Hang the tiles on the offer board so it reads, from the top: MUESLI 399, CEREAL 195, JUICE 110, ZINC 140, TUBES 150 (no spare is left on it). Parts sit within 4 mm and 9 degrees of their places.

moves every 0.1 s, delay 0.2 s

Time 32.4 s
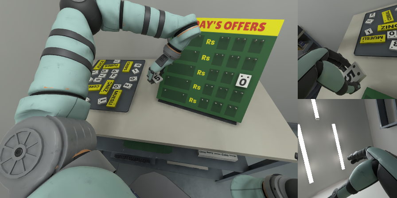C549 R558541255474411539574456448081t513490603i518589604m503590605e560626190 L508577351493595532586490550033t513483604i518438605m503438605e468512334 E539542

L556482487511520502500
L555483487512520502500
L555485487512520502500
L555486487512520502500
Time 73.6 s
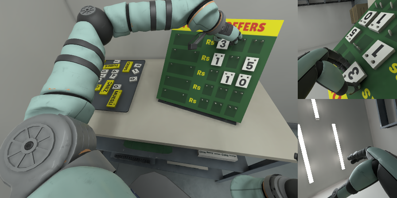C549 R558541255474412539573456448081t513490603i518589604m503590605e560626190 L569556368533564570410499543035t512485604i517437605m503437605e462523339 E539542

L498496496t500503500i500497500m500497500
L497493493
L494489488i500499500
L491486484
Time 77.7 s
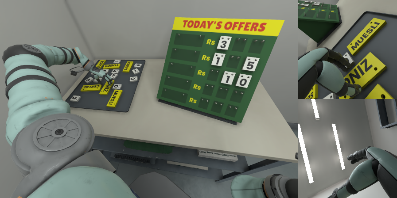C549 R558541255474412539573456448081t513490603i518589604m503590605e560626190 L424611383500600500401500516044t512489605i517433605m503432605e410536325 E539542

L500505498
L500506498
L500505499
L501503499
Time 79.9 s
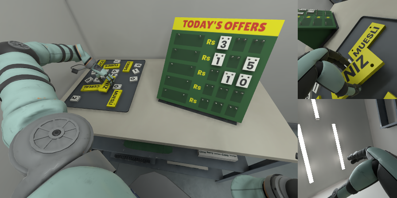C549 R558541255474412539573456448081t513490603i518589604m503590605e560626190 L431605380499600508406496533043t512488604i518433605m503432605e406530320 E539542

L540478477511524505500
L541480477511524505500
L542482477511523505500
L542484477511523506500
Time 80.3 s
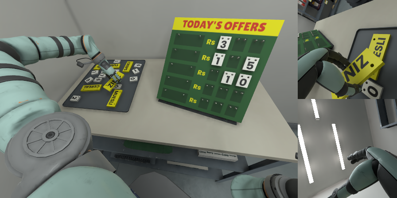C549 R558541255474411539573456448081t513490603i518589604m503590605e560626190 L445596373497597524421483558043t512488604i518433605m503432605e403526315 E539542

L543484478512524506500
L544485478512524506500
L545487477512523506500
L545488478512523505500
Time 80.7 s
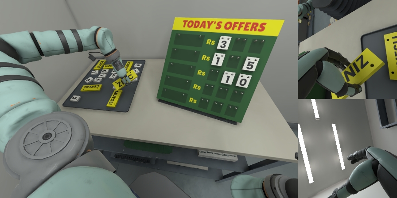C549 R558541255474412539573456448081t513490603i518589604m503590605e560626190 L464589364500591542448464578043t512488604i518433605m503432605e404525316 E539542

L546489479512523505500e527499522
L548492479512523505500e533497524
L550495480513523505500
L550498483513522505500
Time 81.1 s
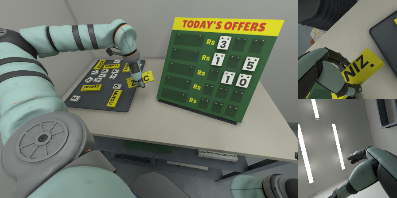C549 R558541255474412539573456448081t513490603i518589604m503590605e560626190 L488584354511580558486443581043t512488604i518433605m503432605e417525327 E539542

L548502488512520505500
L545505492511518504500
L537508497509514503500
L528509501507509502500
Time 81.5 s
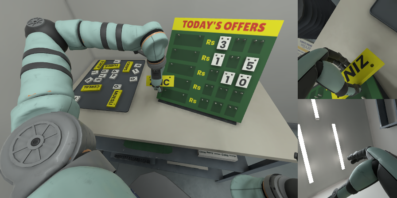C549 R558541255474411539574456448081t513490603i518589604m503590605e560626190 L507584349524571566514430570043t512488604i518433605m503432605e432525335 E539542

L518507502504506501500
L511505502502504500500
L505502501
hold
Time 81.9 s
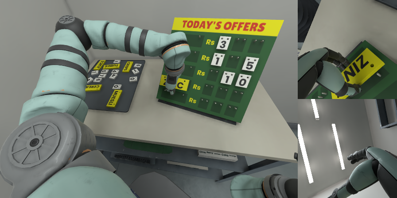C549 R558541255474411539574456448081t513490603i518589604m503590605e559626190 L521588350532565569527424559043t512488604i518433605m503432605e446527340 E539542

hold
L499499499
L500499501501499500500
L501500503501497501500
L501501504
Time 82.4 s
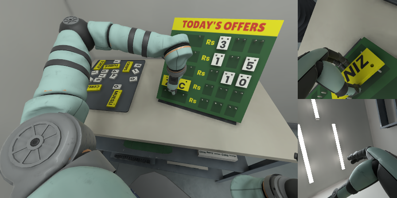C549 R558541255474412539573456448081t513490603i518589604m503590605e560626190 L523589350533565569528424558043t512488604i518433605m503432605e447527340 E539542

L501502503
L502502502
L502502502
L502502503
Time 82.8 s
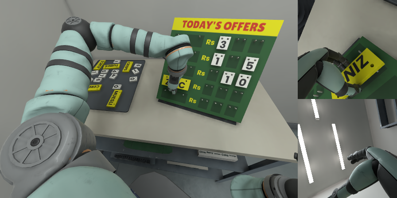C549 R558541255474412539574456448081t513490603i518589604m503590605e560626190 L523590352531564570527423558043t512488604i518433605m503432605e449528340 E539542

L502501503
L501501503
L501502502
L501502502
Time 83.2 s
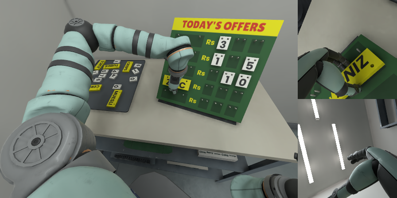C549 R558541255474412539573456448081t513490603i518589604m503590605e560626190 L524592354531564570527423558043t512488604i518433605m503432605e449529341 E539542

hold
hold
L500498499t503481497i499513498m501507499
Lt501491499i499506499m501503500
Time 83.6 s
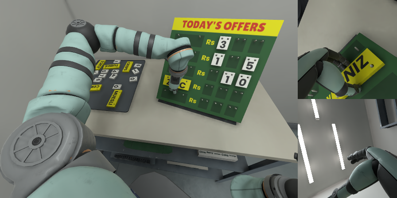C549 R558541255474412539573456448081t513490603i518589604m503590605e560626190 L524593355531564570527423558043t512488604i518433605m503432605e450530341 E539542

L499497498t499500500i501500500m499500500e502495499
Lt500501500i500499500m499499500e502495499
Lt500501500i500498500m499498500
Lt500502500i500498500m500498500
Lt500503500i500497500m500497500
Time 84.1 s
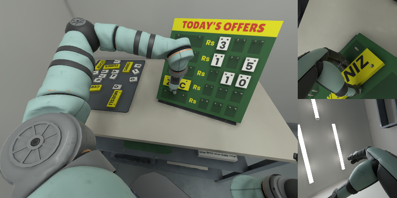C549 R558541255474412539573456448081t513490603i518589604m503590605e560626190 L524593355531564570527423558046t512490605i518431605m503431605e450529341 E539542

L499496496t500503500i500497500
L497493493i500498500
L495489488t500502500
L492486485500501500500t501501500m501500500
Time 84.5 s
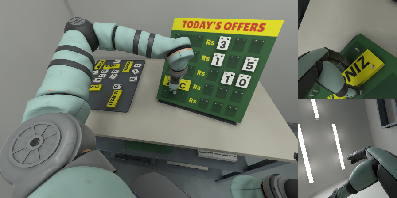C549 R558541255474412539573456448081t513490603i518589604m503590605e560626190 L524592354531564570527423558052t512492605i518428605m503428605e450528340 E539542

L486486487499503502500t501500500
L478488491498507504500i500501500
L467490497497511506500
L458493503496515509500
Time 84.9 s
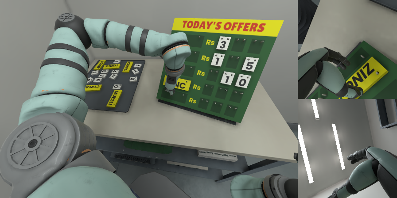C549 R558541255474412539573456448081t513490603i518589604m503590605e560626190 L519587349532565568531424558053t512493605i518428605m503428605e446525339 E539542

L450499511494518511500
L446503517494521513500
L445507520494522514500
L447510523494522515500
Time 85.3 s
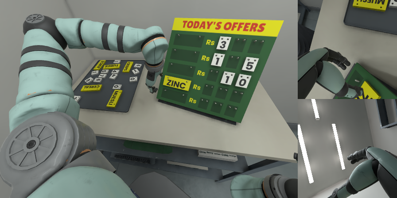C549 R558541255474412539573456448081t513490603i518589604m503590605e560626190 L500586352538575554554434553052t513493605i518429605m503428605e430523334 E539542

L449511524494522515500
L451511525494521515500
L453512525494521516500
L454512526494521517500
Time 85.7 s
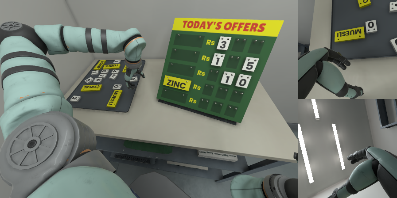C549 R558541255474412539573456448081t513490603i518589604m503590605e560626190 L477591361536587533581453535052t513493605i518429605m504428605e417524327 E539542

L456513526494521517500
L459514525494520517500
L463516523494518516500
L468517521494516514500e510504508
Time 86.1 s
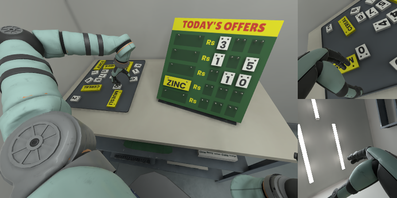C549 R558541255474412539573456448081t513490603i518589604m503590605e560626190 L454599373519597512598480506052t513493605i518429605m504428605e415526326 E539542

L475518516496513512500e511503508
L481518511497510509500
L488514507498507506500
L493509503500504504500
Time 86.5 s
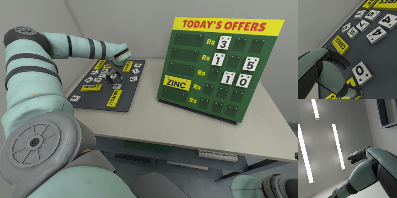C549 R558541255474412539573456448081t513490603i518589604m503590605e560626190 L443606380505600502599496488052t513493605i518429605m504428605e417527328 E539542

L497504500
hold
L500498499500500500500
hold
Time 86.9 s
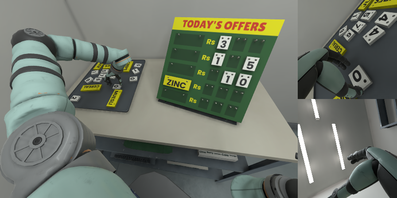C549 R558541255474412539573456448081t513490603i518589604m503590605e560626190 L440610381500600500599500483052t513493605i518429605m504428605e419529330 E539542

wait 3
L502502499t500502500i500497500m500498500
L503506499
L502507499
L500507499
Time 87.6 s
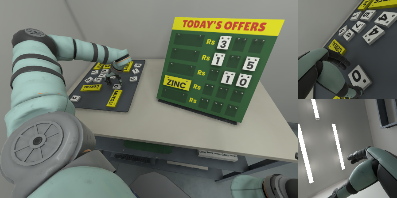C549 R558541255474412539573456448081t513490603i518589604m503590605e560626190 L440611382500600500599500483053t513493605i518428605m504428605e420529331 E539542

L500505499
L500503499
L500501498
hold
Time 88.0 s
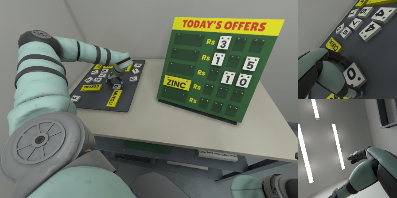C549 R558541255474412539573456448081t513490603i518589604m503590605e560626190 L441615382500600500599500483056t512495605i518426605m503426605e421530332 E539542

hold
L500499499t500497500i500502500m500503500
Lt500495500i500505500m500505500
L500499499
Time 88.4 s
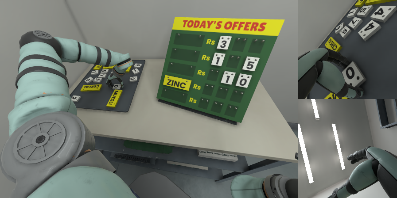C549 R558541255474412539573456448081t513490603i518589604m503590605e560626190 L441615382500600500599500483056t512495605i518426605m503426605e421531332 E539542

Lt500496500i500505500m500505500
L501496499t500496500i500505500m500505500
L501493499t500496500i500505500m500505500
L500490498t500501500i500501500m500501500
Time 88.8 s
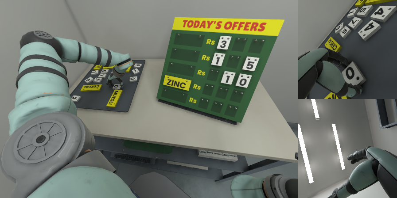C549 R558541255474412539573456448081t513490603i518589604m503590605e560626190 L440616382500600500599500483047t513491605i518431605m504431605e422531332 E539542

L501487497t501493499i500504499m500501499
L507484493501498498500t501485498i500508499m500503499
L515483487502495496500t501479497i499511499m500506499
L524482481502492494500i499511498
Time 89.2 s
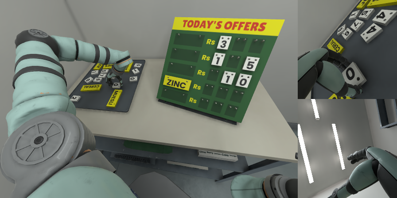C549 R558541255474412539573456448081t513490603i518589604m503590605e560626190 L442611381501600501599499484044t513490604i518433605m503432605e420529330 E539542

L531482476503490492500t501480497i499514498m500508499
L538482470504488491500
L543482465504487490500
L546483463503486490500i500513498
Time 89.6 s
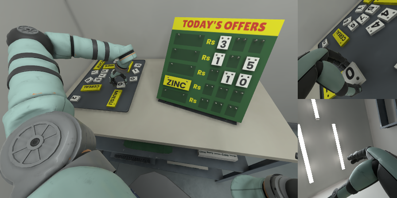C549 R558541255474412539573456448081t513490603i518589604m503590605e560626190 L453604373510599506599490496043t513488604i517433605m503433605e419527329 E539542

L546484463503486490500
L547486464504486490500e518495508
L548487464504486490500
L549488465503486490500
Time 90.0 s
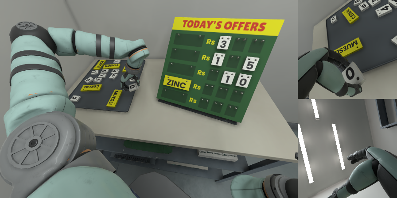C549 R558541255474412539573456448081t513490603i518589604m503590605e560626190 L474597358523596516596475515043t513489605i518434605m503433605e422525331 E539542

L550491467503487491500
L552493469503487491500
L553495469504487491500
L554497470504487491500
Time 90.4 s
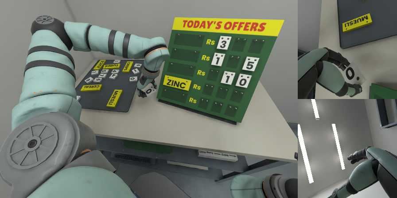C549 R558541255474412539573456448081t513490603i518589604m503590605e560626190 L496593344531591528586461532043t513489605i518434605m503433605e433525336 E539542

L554498470503486491500
L555499471504486491500e551508505
L555500472504487491500
L555501472504487490500
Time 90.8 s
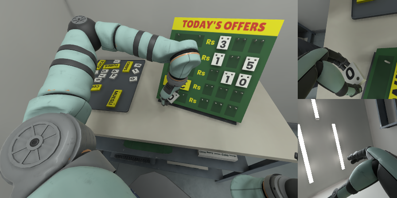C549 R558541255474411539574456448081t513490603i518589604m503590605e560626190 L519592332534585540572449546043t513489605i518434605m503433605e453528341 E539542

L555502472505487490500
L556504473505487490500
L556505475505486490500
L551508480505487490500
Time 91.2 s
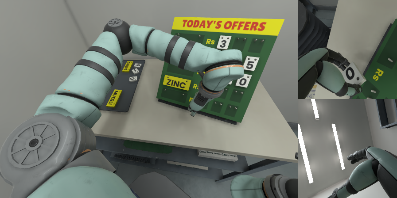C549 R558541255474411539574456448081t513490603i518589604m503590605e559626190 L547593320535575555552435555043t513489605i518434605m503433605e482533338 E539542

L546510485505489491500
L538511491504492492500
L529511496502494494500
L519509499501496496500
